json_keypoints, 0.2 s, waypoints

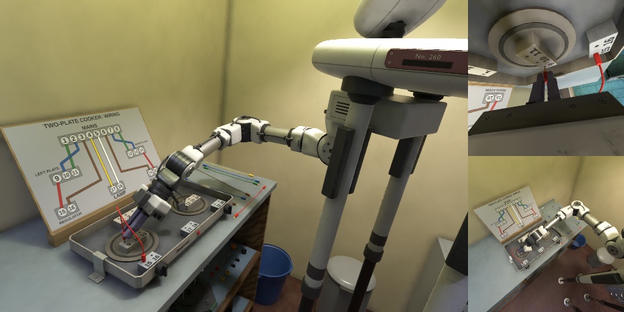R 398 596 78, -12 70 -71, -99 -17 0, 7. Base. Camera -231 710 539, 77 -53 -35, -53 -84 9
{"arm": {"points": [412.8, 512.4, 162.3, 411.9, 598.5, 77.6, 385.0, 593.8, 77.5]}, "base": [0.0, 0.0, 0.000]}

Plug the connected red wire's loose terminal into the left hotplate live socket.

{"arm": {"points": [412.7, 512.4, 155.9, 408.4, 597.9, 71.2, 388.4, 594.4, 71.2]}, "base": [-0.2, 0.1, 0.000]}
